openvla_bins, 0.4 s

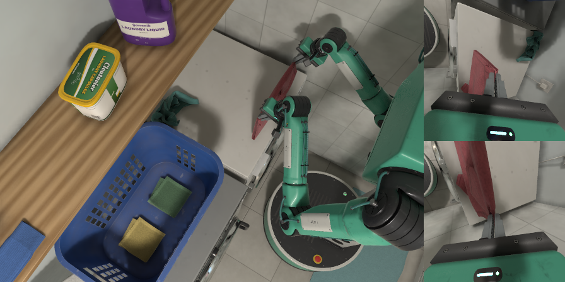R 346 -330 1369, -38 10 92, -77 -58 -25, 4. L 192 -92 1278, -39 10 92, -77 -58 -27, 3. Base. Camera 1403, -2 -36 -93

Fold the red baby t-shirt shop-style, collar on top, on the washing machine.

110 125 150 123 136 125 14 110 125 150 123 135 125 4 128 128 128
